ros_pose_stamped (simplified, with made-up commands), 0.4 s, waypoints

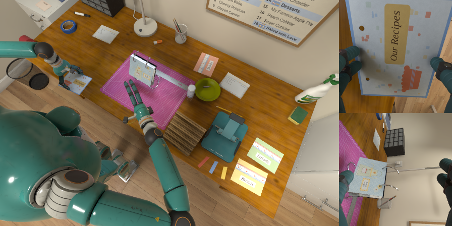R 397 -121 284, 47 87 -15, 17 7 98, 120, tips 0 -69 145, 12 68 146, -12 68 147. L 330 308 111, -3 -6 -100, -99 -14 4, 99, tips 0 59 146, 12 -57 146, -12 -57 147. Base. Camera 215 -455 948, 28 20 -94, 55 -83 -1
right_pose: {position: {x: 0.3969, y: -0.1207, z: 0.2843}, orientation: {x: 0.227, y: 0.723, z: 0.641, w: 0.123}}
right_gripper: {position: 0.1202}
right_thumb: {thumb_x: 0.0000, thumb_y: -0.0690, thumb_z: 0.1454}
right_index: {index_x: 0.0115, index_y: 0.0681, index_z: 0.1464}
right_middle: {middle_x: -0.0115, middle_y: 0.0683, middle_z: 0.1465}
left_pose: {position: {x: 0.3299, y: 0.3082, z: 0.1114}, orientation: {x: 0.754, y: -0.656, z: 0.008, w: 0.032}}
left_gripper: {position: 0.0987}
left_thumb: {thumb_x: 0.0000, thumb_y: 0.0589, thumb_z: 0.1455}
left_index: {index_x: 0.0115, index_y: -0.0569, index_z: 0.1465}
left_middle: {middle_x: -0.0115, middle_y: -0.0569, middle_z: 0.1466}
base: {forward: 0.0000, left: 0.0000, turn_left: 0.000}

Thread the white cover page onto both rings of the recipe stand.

right_pose: {position: {x: 0.3966, y: -0.1211, z: 0.2833}, orientation: {x: 0.227, y: 0.723, z: 0.641, w: 0.123}}
right_index: {index_x: 0.0115, index_y: 0.0678, index_z: 0.1462}
right_middle: {middle_x: -0.0115, middle_y: 0.0678, middle_z: 0.1471}
left_pose: {position: {x: 0.3164, y: 0.3148, z: 0.0310}, orientation: {x: 0.710, y: -0.704, z: 0.001, w: 0.003}}
left_gripper: {position: 0.0843}
left_thumb: {thumb_x: 0.0000, thumb_y: 0.0505, thumb_z: 0.1463}
left_index: {index_x: 0.0115, index_y: -0.0488, index_z: 0.1472}
left_middle: {middle_x: -0.0115, middle_y: -0.0506, middle_z: 0.1473}
base: {forward: -0.0003, left: 0.0004, turn_left: 0.001}
